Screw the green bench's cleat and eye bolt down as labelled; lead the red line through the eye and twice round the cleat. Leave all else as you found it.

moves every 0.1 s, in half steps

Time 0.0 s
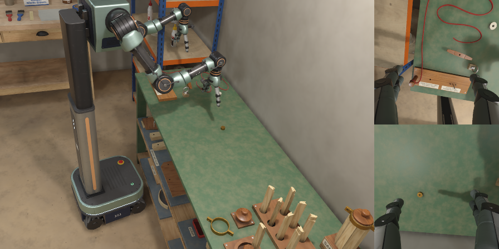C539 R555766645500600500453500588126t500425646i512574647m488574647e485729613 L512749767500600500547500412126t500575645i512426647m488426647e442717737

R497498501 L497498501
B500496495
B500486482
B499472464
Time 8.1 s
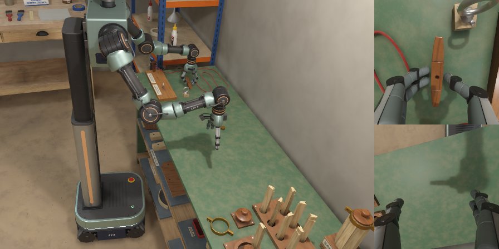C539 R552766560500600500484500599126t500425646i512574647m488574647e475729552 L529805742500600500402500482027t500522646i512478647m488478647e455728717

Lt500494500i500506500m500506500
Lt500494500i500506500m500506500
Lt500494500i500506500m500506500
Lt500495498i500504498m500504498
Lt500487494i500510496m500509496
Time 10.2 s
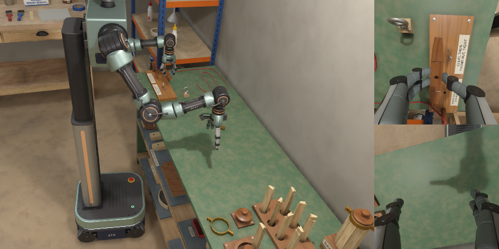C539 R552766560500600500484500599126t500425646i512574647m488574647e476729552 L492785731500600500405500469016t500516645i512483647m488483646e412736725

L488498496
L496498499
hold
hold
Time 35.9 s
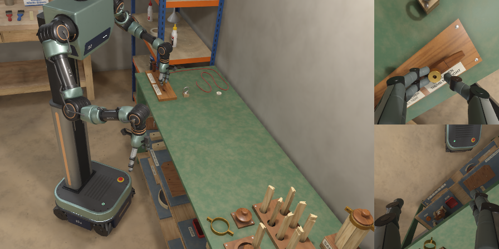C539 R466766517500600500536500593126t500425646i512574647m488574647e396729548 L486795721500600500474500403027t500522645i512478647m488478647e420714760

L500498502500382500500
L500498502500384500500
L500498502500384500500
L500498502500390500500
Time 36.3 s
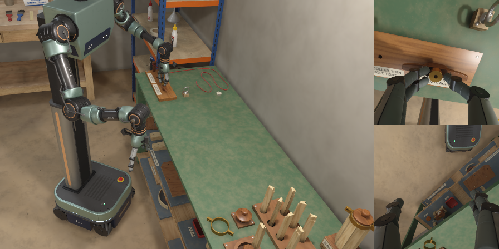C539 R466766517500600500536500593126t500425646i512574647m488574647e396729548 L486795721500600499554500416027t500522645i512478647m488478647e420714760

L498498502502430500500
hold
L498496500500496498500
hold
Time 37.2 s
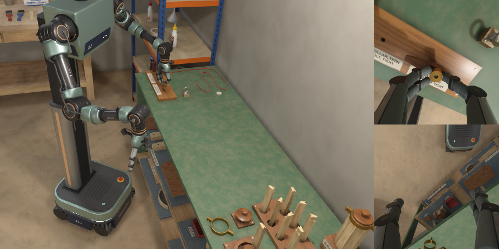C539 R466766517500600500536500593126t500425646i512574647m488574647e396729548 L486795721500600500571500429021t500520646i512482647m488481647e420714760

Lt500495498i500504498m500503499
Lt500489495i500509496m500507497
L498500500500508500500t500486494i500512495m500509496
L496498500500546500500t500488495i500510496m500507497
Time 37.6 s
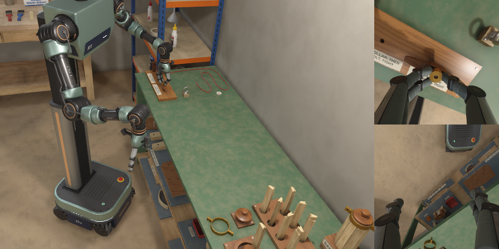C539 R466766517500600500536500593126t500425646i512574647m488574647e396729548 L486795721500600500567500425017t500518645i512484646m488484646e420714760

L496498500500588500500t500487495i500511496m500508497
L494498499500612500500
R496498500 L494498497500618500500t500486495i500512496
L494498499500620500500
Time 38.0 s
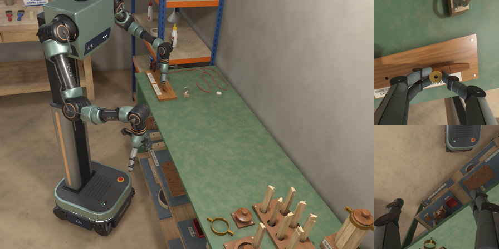C539 R466766517500600500536500593126t500425646i512574647m488574647e396729548 L486795721500600500493500400016t500517645i512484647m488484646e420714760

L494498499500618500500t500485494i500514495m500510497
L494498499500616500500t500483493i500516494m500512496
L494498499500620500500
L494498499500618500500
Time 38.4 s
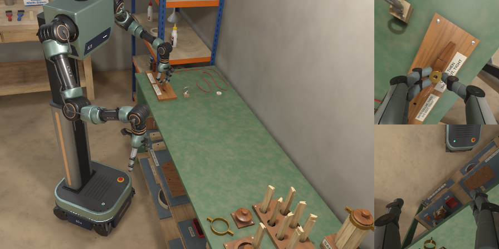C539 R466766517500600500536500593126t500425646i512574647m488574647e396729548 L486795721500600500422500438016t500516645i512483647m488484646e420714760

L494498501500618500500t500484493
L494498501500618500500t500485494i500515495m500512496
L494498501500620500500m500511496
L494498501500618502500t500486494
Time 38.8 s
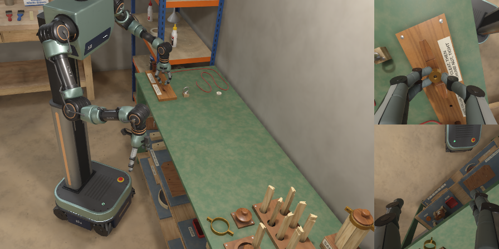C539 R466766517500600500536500593126t500425646i512574647m488574647e396729548 L486795722501600500402501518016t500516645i512483647m488484646e420713761

L494498501500618502500
L494498501500618500500
L494498501500618500500t500487494i500514494m500511496
L494498501500616500500t500487495i500514495
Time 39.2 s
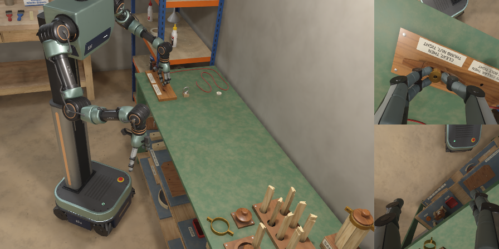C539 R466766517500600500536500593126t500425646i512574647m488574647e396729548 L486795722501600500447501585016t500516645i512483647m488484646e420712762

L494498501502620500500
L496498501502618500500t500486494i500514495
L496498501502618502500
L496498501500620502500
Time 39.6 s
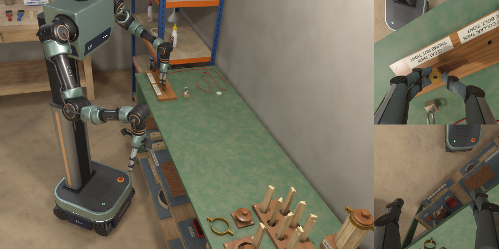C539 R466766516500600500536500593126t500425646i512574647m488574647e396729548 L486795722500600500529500596016t500517645i512483647m488484646e420713761

L496498500500620500500
L496498500500618500500
L496498500502618500500
L496498500502618500500
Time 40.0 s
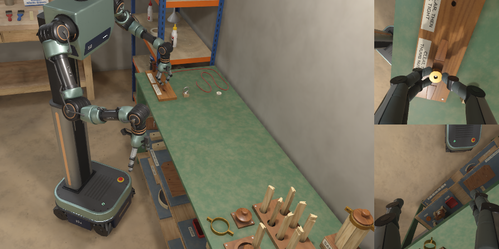C539 R466766516500600500536500593126t500425646i512574647m488574647e396729548 L487795722500600500591500541016t500517645i512484647m488484646e420714760

L496498500500616500500
L496498500500614500500
L496498501500584500500
L496498501500540500500
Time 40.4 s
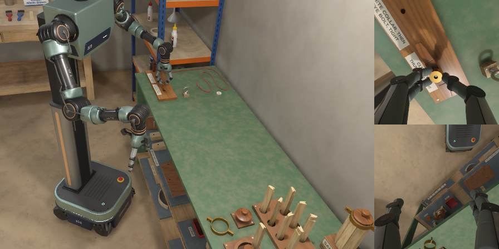C539 R466766516500600500536500593126t500425646i512574647m488574647e396729548 L486795721500600500597500474016t500517645i512484647m488485646e420714760

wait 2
Lt500490496i500509497m500506498
Lt500498499i500502499m500501499
Lt500501500i500499500m500499500
Lt500502500i500497500m500497500
Lt500503500i500496500m500496500
Lt500503500i500496500m500496500
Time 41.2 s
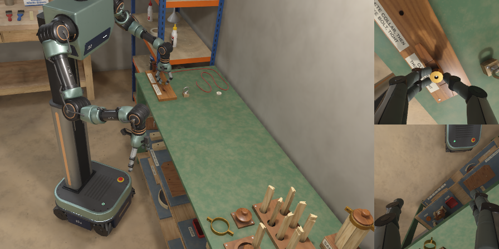C539 R466766516500600500536500593126t500425646i512574647m488574647e396729548 L486795722500600500597500474022t500521646i512482647m488482646e420714760

hold
Li500498500
L498498500500488500500
L498498500500446500500i500499500m500499501
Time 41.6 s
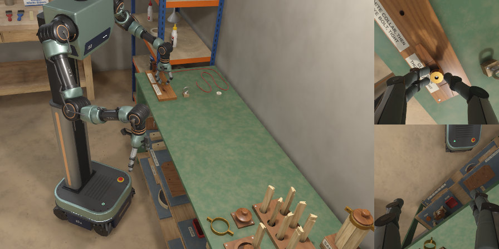C539 R466766517500600500536500593126t500425646i512574647m488574647e396729548 L486795722500600500597500477027t500523646i512479647m488479646e420714760

L498498502500404500500
L498498502500384498500
L496498503500384500500
L496498501500384500500
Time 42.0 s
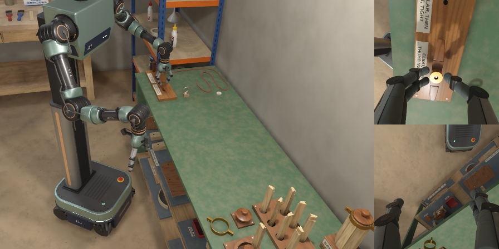C539 R466766517500600500536500593126t500425646i512574647m488574647e396729548 L486795722500600500587500549027t500523646i512478647m488478647e420713761

L496498501500382500500
L496498501500384500500
L496496501500384500500
L496498500500382500500
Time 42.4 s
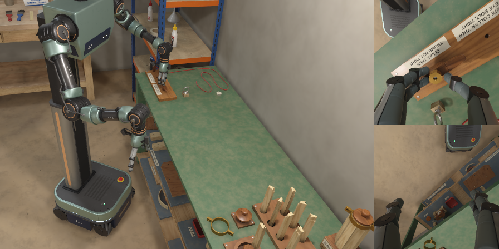C539 R466766516500600500536500593126t500425646i512574647m488574647e396729548 L486795722500600500522500598027t500523646i512478647m488478647e420713761

L494498499500382500500
L494498499500380500500
L496498498500382500500
L496498498500384500500
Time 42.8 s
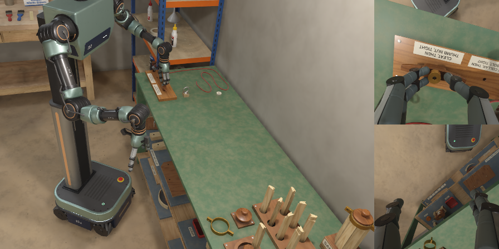C539 R466766516500600500536500593126t500425646i512574647m488574647e396729548 L485795722500600500442500582028t500523646i512478647m488478647e420713761

L496498498500380500500
L496498498500382500500
L498498498500384500500
L498498498500382500500m500500499
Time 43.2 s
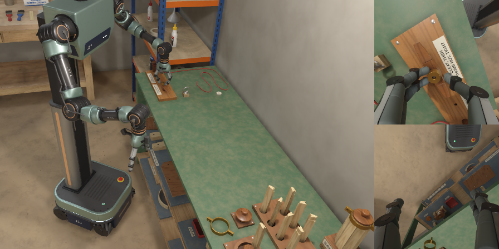C539 R466766516500600500536500593126t500425646i512574647m488574647e396729548 L485795722500600500400500510028t500523646i512478647m488478647e420714761

L498498498500384498500
L498498498500382498500
L500498498500382500500
L500498498500382500500
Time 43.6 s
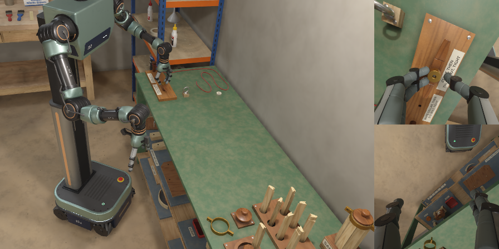C539 R466766516500600500536500593126t500425646i512574647m488574647e396729548 L485795721500600500426500433028t500523646i512478647m488478646e420714760

L500498500500380500500
L500498500500378500500
L500498500500380500500
L500498500500382500500
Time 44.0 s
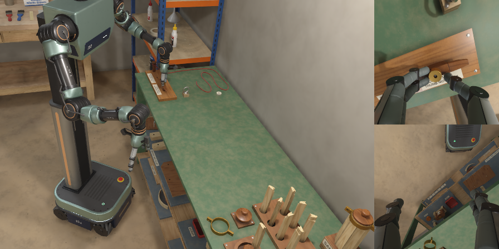C539 R466766516500600500536500593126t500425646i512574647m488574647e396729548 L486795721500600500503500400028t500523646i512478647m488478646e420715760

L500498502500382500500
L500498502500392500500
L500498502500432500500
L498498502500470498500
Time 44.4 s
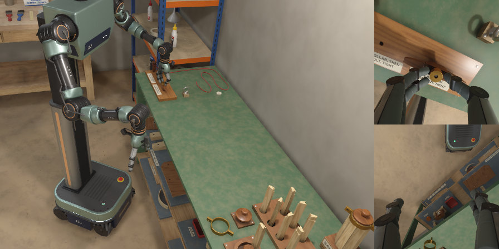C539 R466766516500600500536500593126t500425646i512574647m488574647e396729548 L486795721500600500567500426028t500523646i512478647m488478646e420714760

L498498500
hold
Lt500495500i500505500m500503501
Lm500504501
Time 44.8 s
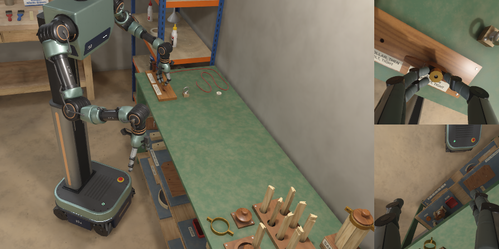C539 R466766516500600500536500593126t500425646i512574647m488574647e396729548 L486795721500600500569499428027t500522646i512479647m488478646e420714760

Lt500495500i500505500m500504500
Lt500498500i500505500m500506500
Lt500494498i500504499m500504499
Lt500487495i500510496m500509497
